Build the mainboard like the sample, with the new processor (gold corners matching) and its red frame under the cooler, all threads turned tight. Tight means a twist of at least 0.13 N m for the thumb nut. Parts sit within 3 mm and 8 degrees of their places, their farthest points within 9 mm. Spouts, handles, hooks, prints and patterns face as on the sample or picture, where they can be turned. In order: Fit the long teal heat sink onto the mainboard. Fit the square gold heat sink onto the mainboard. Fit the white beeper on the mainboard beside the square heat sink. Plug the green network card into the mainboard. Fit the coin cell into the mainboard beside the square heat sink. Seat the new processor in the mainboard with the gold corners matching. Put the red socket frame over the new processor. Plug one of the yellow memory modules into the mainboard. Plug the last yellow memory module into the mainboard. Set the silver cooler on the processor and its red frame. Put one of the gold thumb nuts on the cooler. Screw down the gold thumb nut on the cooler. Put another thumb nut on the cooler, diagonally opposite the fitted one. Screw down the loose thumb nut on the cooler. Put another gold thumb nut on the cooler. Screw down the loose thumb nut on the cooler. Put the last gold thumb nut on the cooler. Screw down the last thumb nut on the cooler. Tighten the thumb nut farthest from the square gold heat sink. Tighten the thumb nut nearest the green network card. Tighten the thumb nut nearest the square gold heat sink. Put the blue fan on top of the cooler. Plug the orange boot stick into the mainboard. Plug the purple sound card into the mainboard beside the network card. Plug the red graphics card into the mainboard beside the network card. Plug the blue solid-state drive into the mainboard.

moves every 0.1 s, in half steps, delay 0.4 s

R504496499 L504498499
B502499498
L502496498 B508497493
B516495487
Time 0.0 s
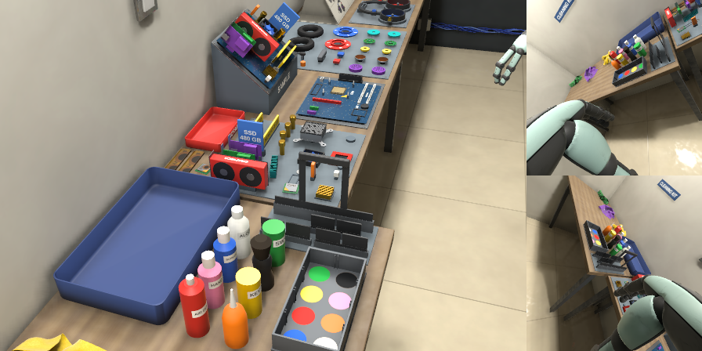C536 R634644529500600500406500467081t513490603i518589604m503590605e717581574 L653643438500600500594500533080t513510603i518411604m503410605e702586376

B525493480
B532490473
R493500497 B539487467
B545484462
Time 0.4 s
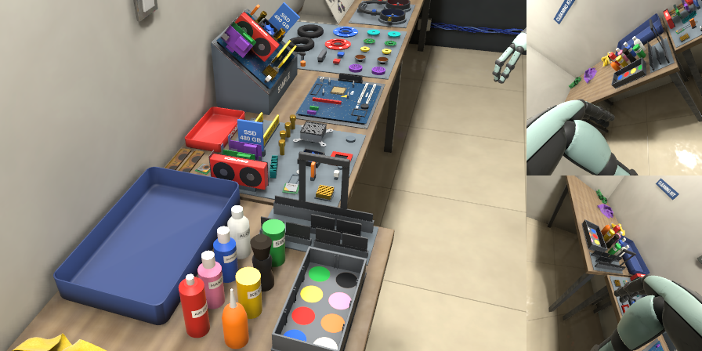C536 R634643531500600500405500468081t513490603i518589604m503590605e717581574 L651642439500600500595500531080t513510603i518411604m503410605e700586377

B551482457
B555481453
B559479450
B562478448
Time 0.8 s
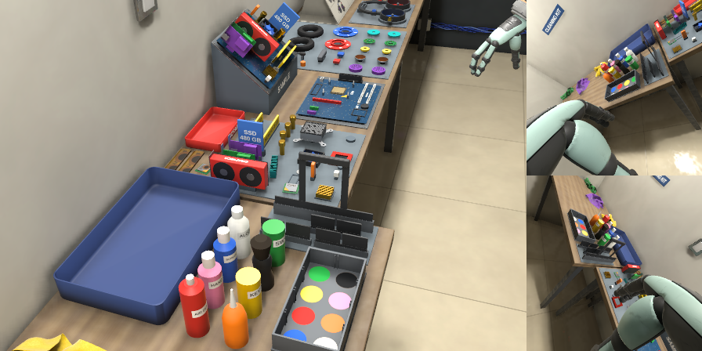C536 R623644542500600500403500477081t513490603i518589604m503590605e711581577 L633642449500600500597500523080t513510603i518411604m503410605e679587381

B564477446
B565476444
B565476444
B565477446
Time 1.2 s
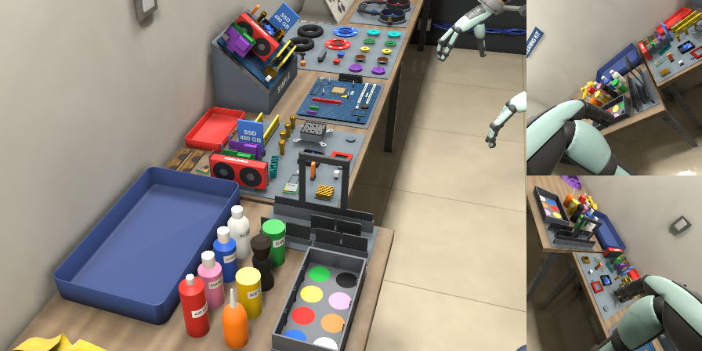C536 R609644562500600500400500491081t513490603i518589604m503590605e702581584 L605642469500600500600500508080t513510603i518411604m503410605e643587395

B562478448
B559479450
B555481453
B550483457
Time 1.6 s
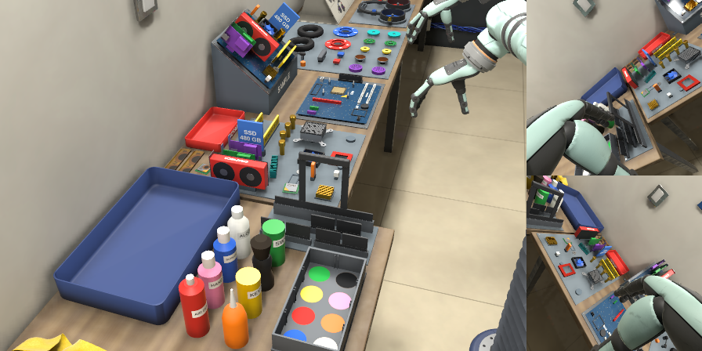C536 R598644588500600500400500509081t513490603i518589604m503590605e693581594 L578643497500600500600500491080t513510603i518411604m503410605e603586417

B545484462
B539487468
B532490474
B524492480
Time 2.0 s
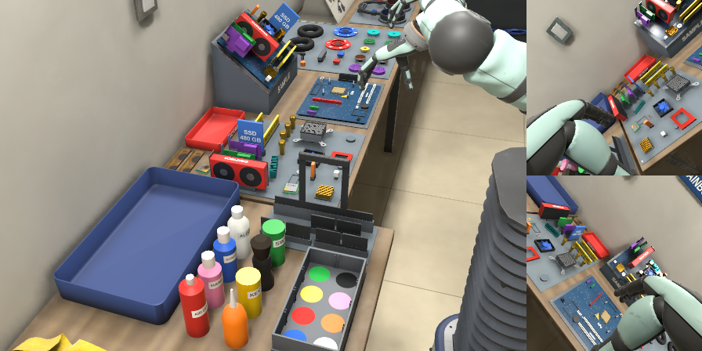C536 R591644612500600500403500523081t513490603i518589604m503590605e686581603 L558643525500600499597500476080t513510603i518411604m503410605e569586443

B516494486
B508497493
hold
hold
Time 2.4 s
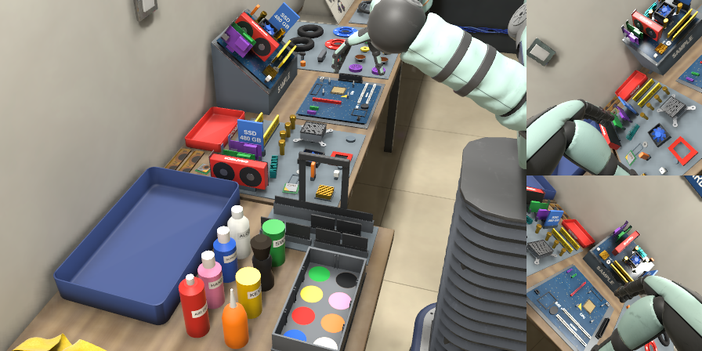C536 R588644628500600499405500532081t513490603i518589604m503590605e683581610 L547643544500600499595500467080t513510603i518411604m503410605e550586463

hold
hold
hold
hold
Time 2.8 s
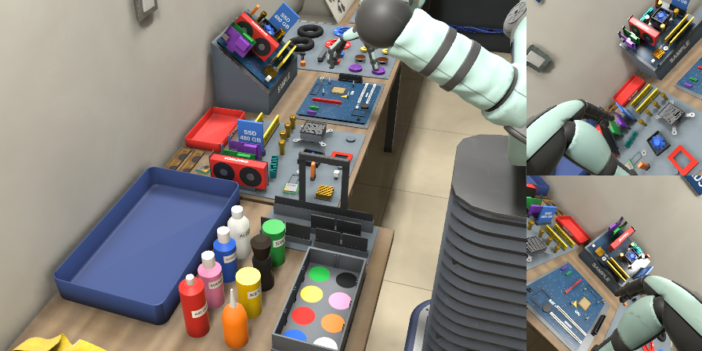C536 R589644631500600500406500534081t513490603i518589604m503590605e682581612 L546642548500600499594500466080t513510603i518411604m503410605e545586469

hold
hold
L502476494
L500456494
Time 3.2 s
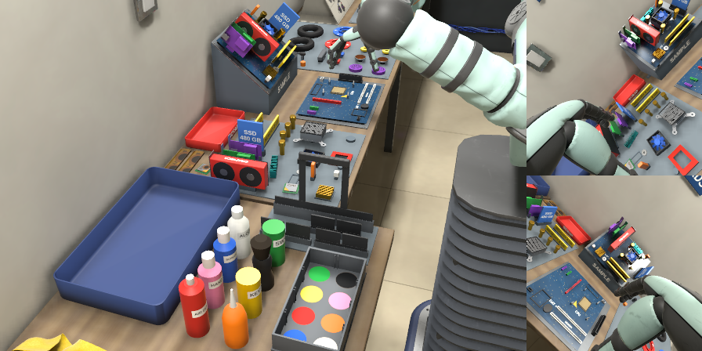C536 R589644631500600500406500534081t513490603i518589604m503590605e681581613 L546643548500600499594500466080t513510603i518411604m503410605e545586469

L496446480
L490446460
L482462429
R501496496 L478484404
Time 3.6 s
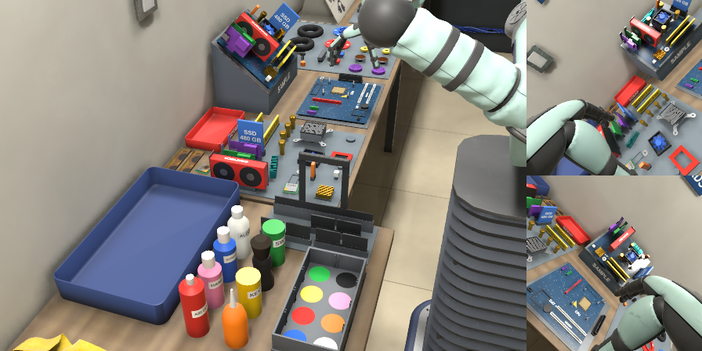C536 R589644631500600500406500534081t513490603i518589604m503590605e682581613 L546639547500600500594500466080t513510603i518411604m503410605e546585468

L473494391
L471498390
L473498391
L474498390
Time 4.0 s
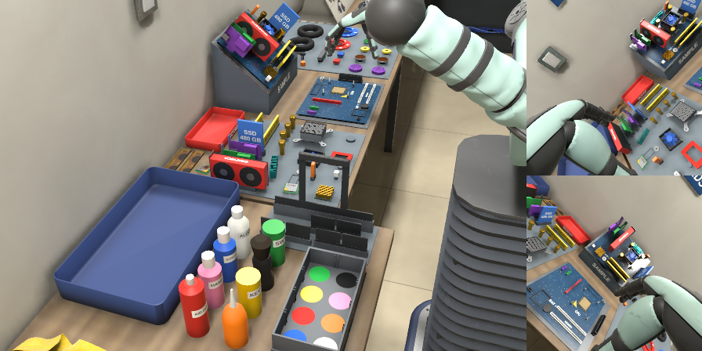C536 R589644631500600499406500534081t513490603i518589604m503590605e682581613 L543631537500600500594500466080t513510603i518411604m503410605e547581458

L473498391
L473498391
L473498391
L474498390
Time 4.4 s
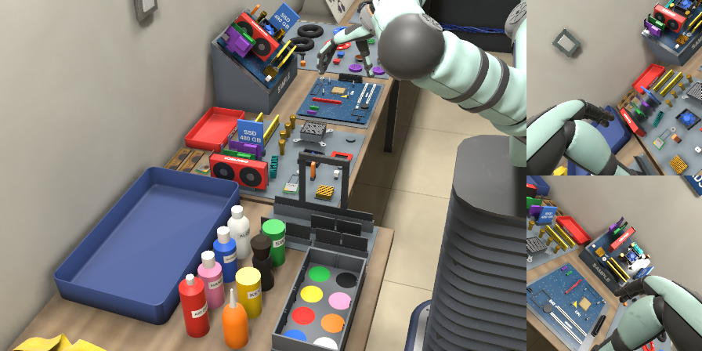C536 R589644631500600500406500534081t513490603i518589604m503590605e682581613 L536630513500600500594500466080t513510603i518411604m503410605e548583433

L473498391
L473498391
L473498391
L473496394
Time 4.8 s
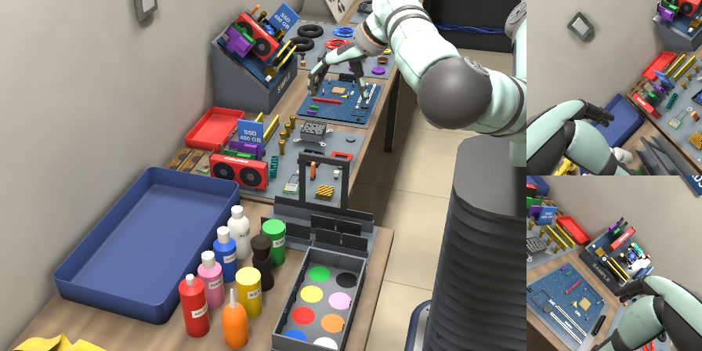C536 R589644631500600500406500534081t513490603i518589604m503590605e682581613 L530630490500600500594500466080t513510603i518411604m503410605e557589409

L473496397
L474498398
L477498411
L482496429
